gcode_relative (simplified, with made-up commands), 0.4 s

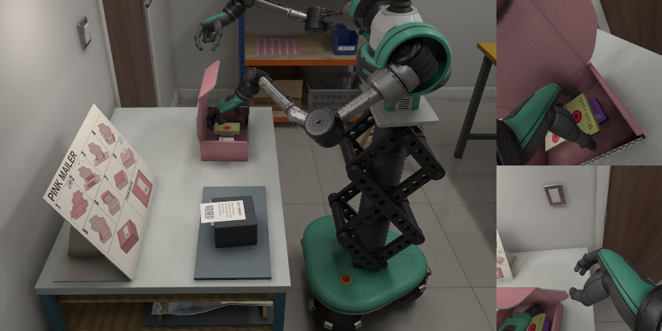R 621 -214 263, 16 65 -74, 96 -28 -3, 33, tips 15 23 124, 24 71 125, 7 71 125, -10 40 66, -22 39 60. L 548 -32 42, -1 0 -100, -100 2 1, 96, tips 15 10 124, 24 -104 125, 6 -104 125, -10 -40 65, -22 -39 59. Base. Camera 480 1403 901, 0 -81 -58, -100 0 0

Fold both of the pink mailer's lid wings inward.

T1 G91 G1 X-5.4 Y22.1 Z-24.0 A-0.1 B-3.3 C0.0 S33.2
T2 G91 G1 X-7.9 Y1.5 Z71.1 A0.0 B0.0 C0.0 S95.0
T2 M100 (thumb) 0.0 -3.1 0.8
T2 M100 (index) 0.1 3.1 1.0
T2 M100 (middle) 0.0 3.7 0.1
